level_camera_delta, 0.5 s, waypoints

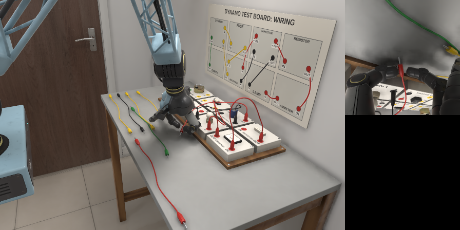R 37 483 836, 14 95 27, -77 -6 64, 16, tips 0 -21 158, 30 123 159, 0 19 160, -30 125 157. Camera 503, 0 46 89, 100 0 0

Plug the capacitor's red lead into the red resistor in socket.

R496493494500492500501t500499501i500502498m500501501r500500500
